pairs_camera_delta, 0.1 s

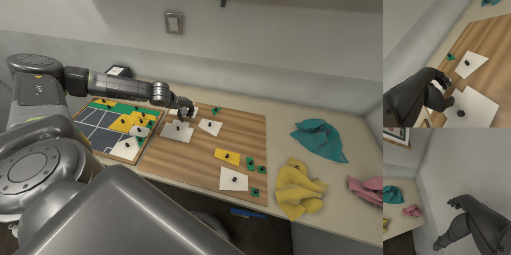R 583 9 -37, 1 61 79, 89 -36 27, 96, tips 15 -12 123, 21 106 124, 4 106 125, -13 107 122, -28 104 102. L -29 -48 712, 0 61 79, -69 58 -44, 26, tips 15 -27 124, 24 -67 125, 7 -67 125, -10 -40 66, -22 -40 59. Base. Head 33 52. Camera 600, 0 -61 -79

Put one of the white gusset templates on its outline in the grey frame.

R: position x=+0 y=+0 z=+0 | L: position x=+69 y=+2 z=-2 rotation rx=-0.1 ry=+6.1 rz=+8.0 grip=+1 thumb thumb_x=+0 thumb_y=+1 thumb_z=+0 index index_x=+0 index_y=+0 index_z=+0 middle middle_x=+0 middle_y=-1 middle_z=+0 ring ring_x=+0 ring_y=+0 ring_z=+0 little little_x=+0 little_y=+0 little_z=+0 | base forward=+0 left=+0 turn_left=+0.0
